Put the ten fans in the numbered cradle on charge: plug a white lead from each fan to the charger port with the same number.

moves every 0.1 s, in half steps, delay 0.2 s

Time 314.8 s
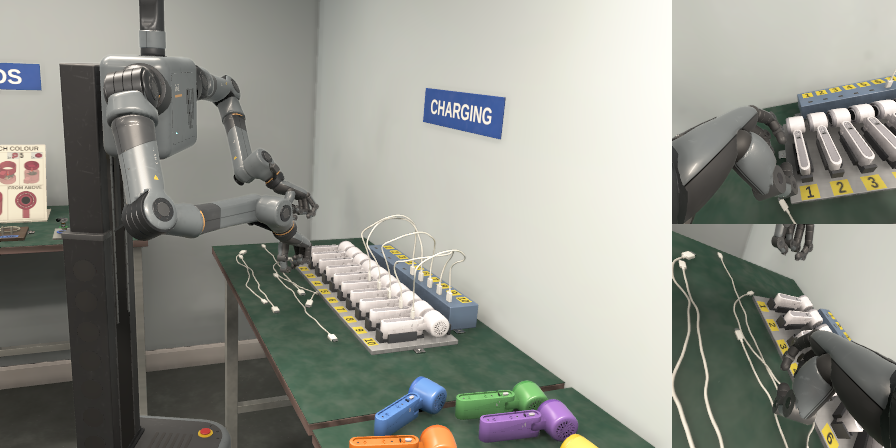C515 R475643661500600499555501584009t517529607i525564609m506544575r487541567e403584576 L478620723521590463415498447016t517476608i526432609m506456575r487460567e406529791

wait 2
R498516500
R498536500498502500500 L500500498
R496546500
R498544502
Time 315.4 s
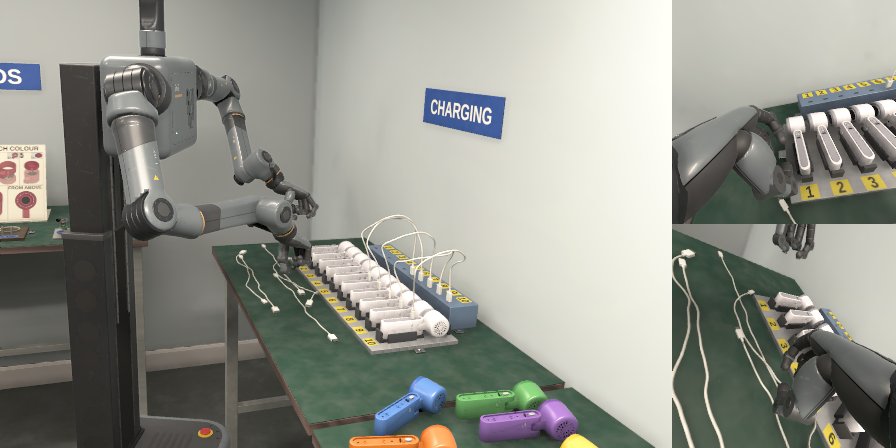C515 R475645661500600499555501584009t517529607i525564609m506544575r487541567e403584578 L478620723521590463415498447016t517476608i526432609m506456575r487460567e406529791

R498538500
R500530500
R500522500
R500514500
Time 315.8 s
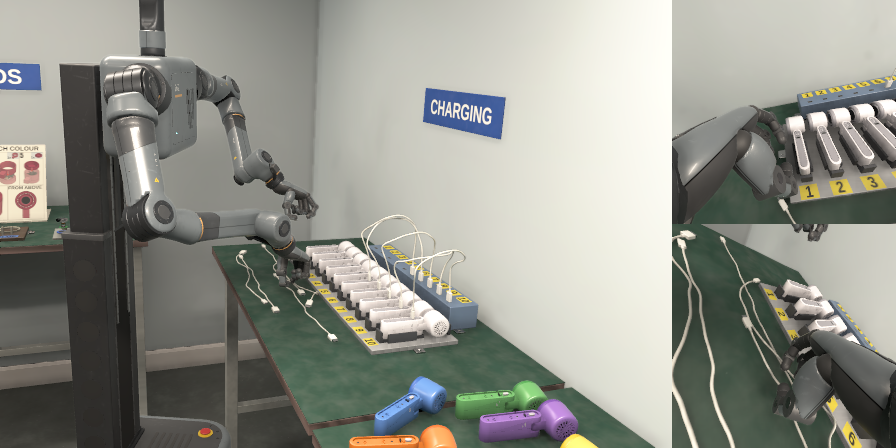C515 R475654661500600498555502583009t517529607i525564609m506544575r487541567e402586580 L478620722521590463415498447016t517476608i526432609m506456575r487460567e406529791

hold
hold
hold
Rt500505500i499495500
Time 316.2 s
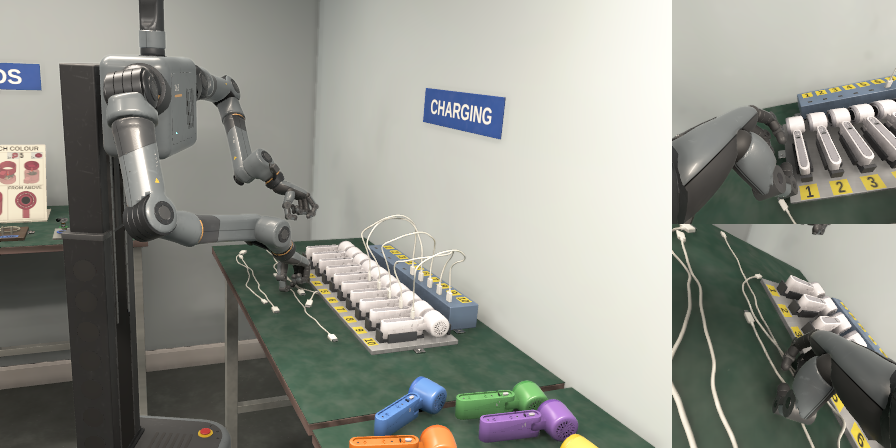C515 R475656661500600499555501583009t517529607i526564609m506544575r487541567e402586581 L478620722522590463415498447016t517476608i526432609m506456575r487460567e406529791

R500504496
hold
Rt500502500i500500499
Rt500501500
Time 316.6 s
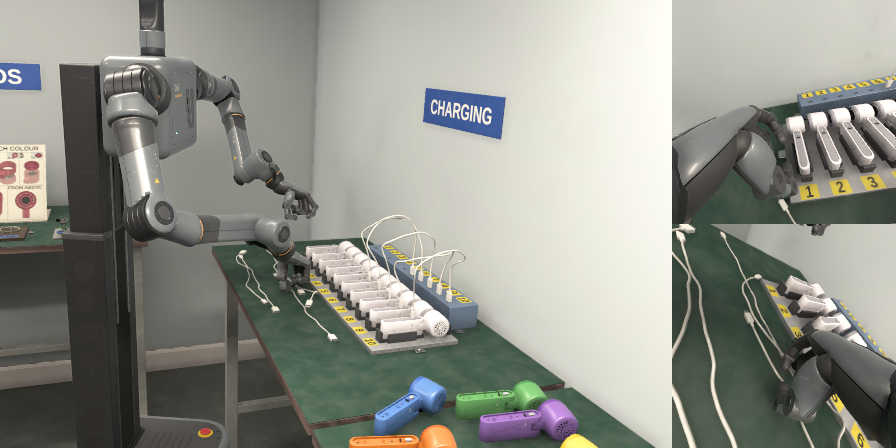C515 R475656662500600499555501583004t517533607i525562609m506544575r487541567e402586581 L478620722522590463415498447016t517476608i526432609m506456575r487460567e406529791

Rt500502500i500501500
Rt500502500
Rt500503500
Rt500503500
Rt500503500
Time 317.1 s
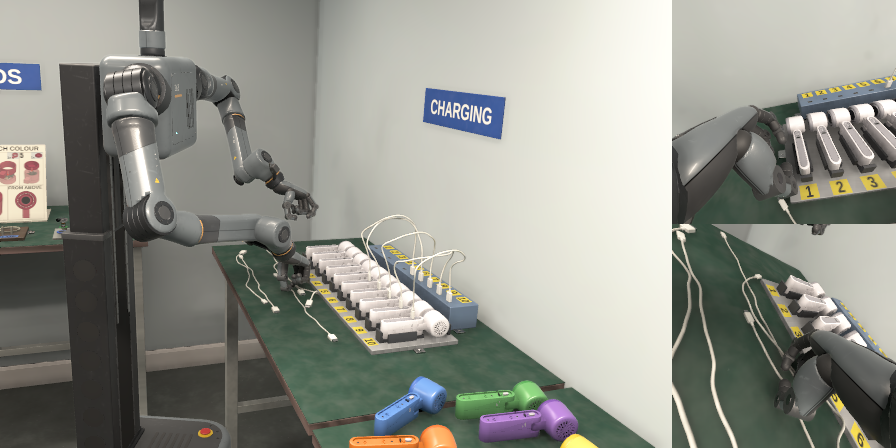C515 R475656661500600499555501583001t517536607i525563609m506544575r487541567e402586581 L478620722522590463415498447016t517476608i526432609m506456575r487460567e406529791

hold
Rt500502500
R500502498t500502500
Rt500503500
Rt500503500
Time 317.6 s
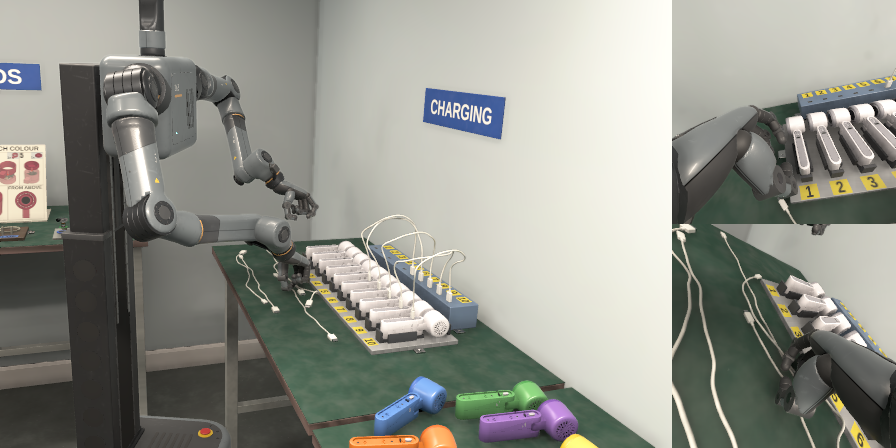C515 R475656661500600499555501583000t517539608i525564609m506544575r487541567e402586581 L478620722522590463415498447016t517476608i526432609m506456575r487460567e406529791

R500502498t500503500
Rt500503500
Rt500503500
Rt500495500i500495500
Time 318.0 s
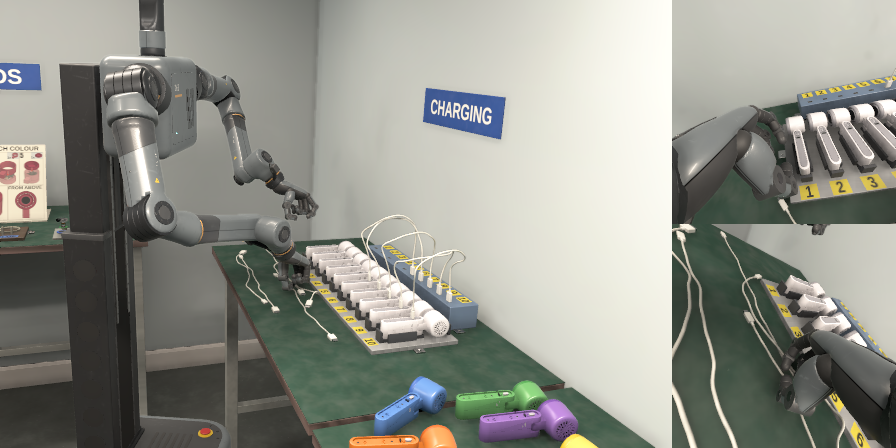C515 R475656661500600499555501583000t517542608i525563609m506544575r487541567e402586581 L478620722522590463415498447016t517476608i526432609m506456575r487460567e406529791

R500500498t500485500i500501500
Rt500481501i501506499
R500500496i501508499 L500500500
Ri501507499
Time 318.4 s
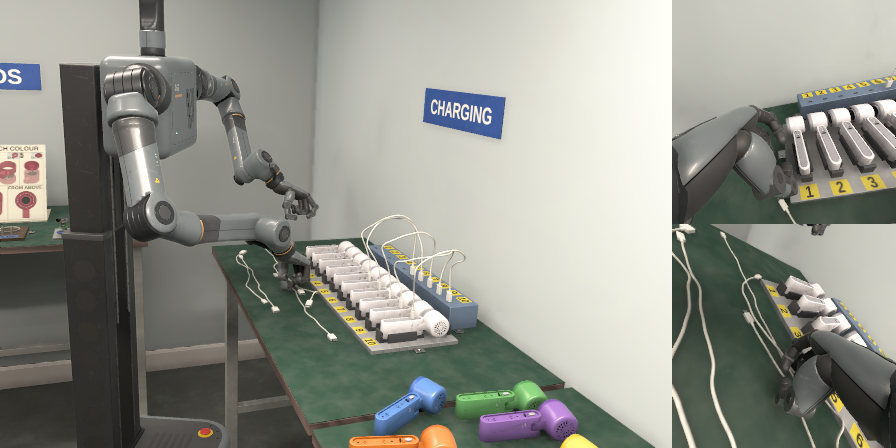C515 R475656661500600498555501583006t517531608i526564609m506544575r487541567e402586581 L478620722521590463415498447016t517476608i526432609m506456575r487460567e406529791

R500486500t500497499i500503500
R500470500i500500501
R500454500i500498500
R500442502i500498500
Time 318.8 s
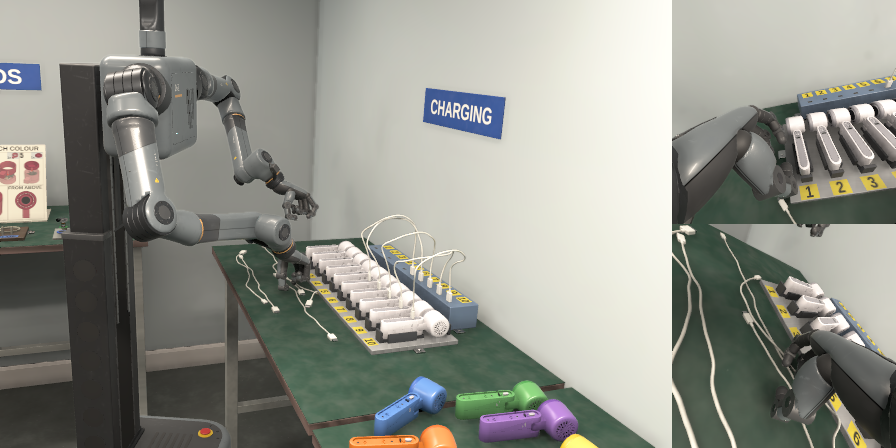C515 R475653661500600498555502583017t517524608i526570609m506544575r487541567e402585579 L478620722521590463415498447016t517476608i526432609m506456575r487460567e406529791

R500450502
R500466500
R500482500
hold
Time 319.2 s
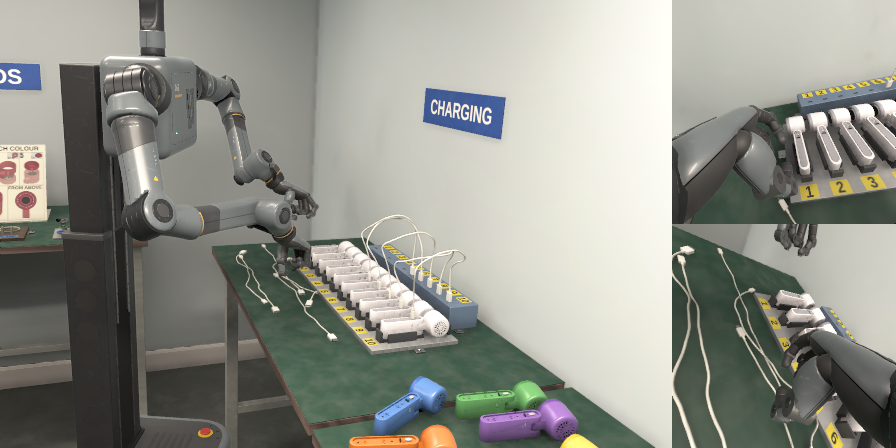C515 R475643661500600498556502583016t517524607i526568609m506544575r487541567e403584577 L478620722522590463415498447016t517476608i526432609m506456575r487460567e406529791

hold
R500518504t500501500i500499500
R503536510t500505500i499495500
R503548512
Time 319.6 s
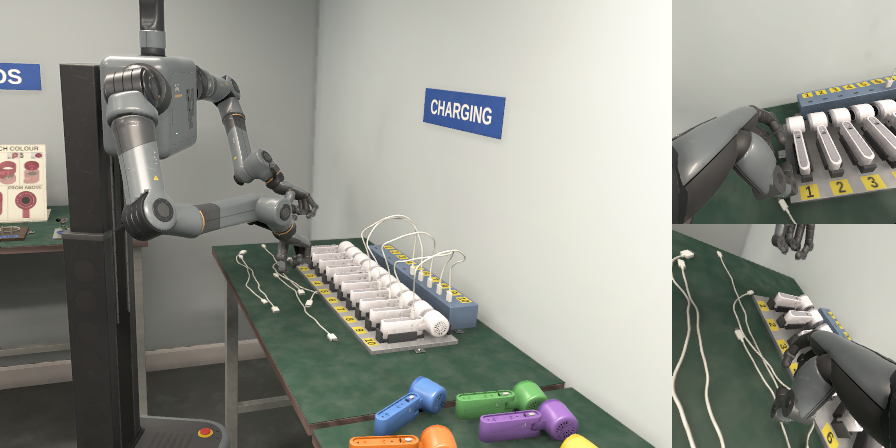C515 R475643662500600498555502583016t517524607i526568609m506544575r487541567e403584577 L478620722521590463415498447016t517476608i526432609m506456575r487460567e406529791

R503548508t500501500i500499500
R500542504t501505498i500496498m500500498r500500498
R498532502t500501500i500499500m500499500r500499500
R498524502t501501499i500496499m500500499r500500499
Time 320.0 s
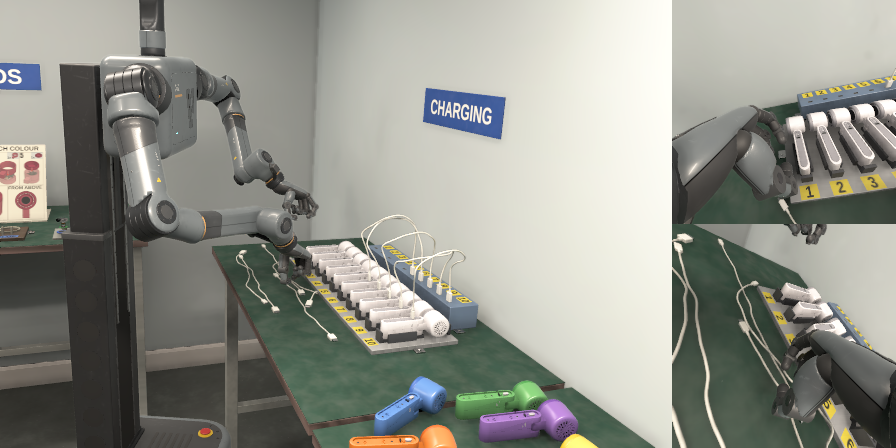C515 R476653663500600498555502583010t517528607i526564608m506544575r487541567e403586581 L478620723521590463415498447016t517476608i526432609m506456575r487460567e406529791

R500514500t500499501i500501501m500500501r500500501
R500506498
Ri500503502
hold
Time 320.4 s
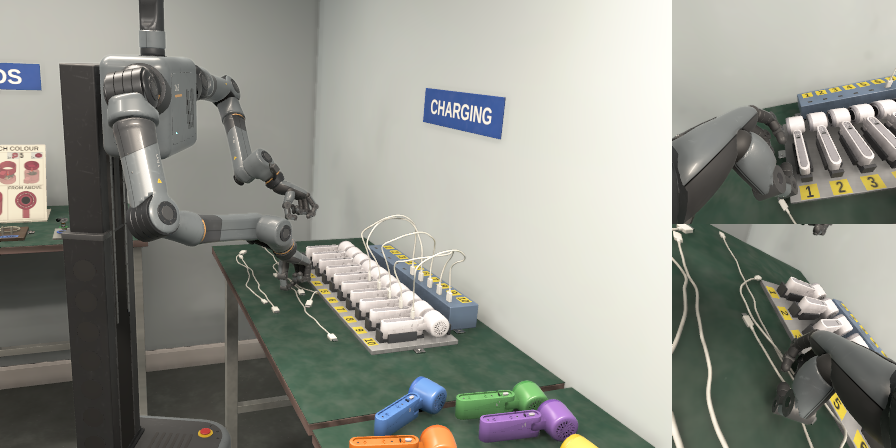C515 R476656664500600499555501583007t518529607i525562607m506544575r487541567e403586582 L478620722522590463415498447016t517476608i526432609m506456575r487460567e406529791

R500506498i500503502
Rt500503500i500500502
Rt500505500i500497501
hold
Rt500503500i500496501
Rt500502500i500496500
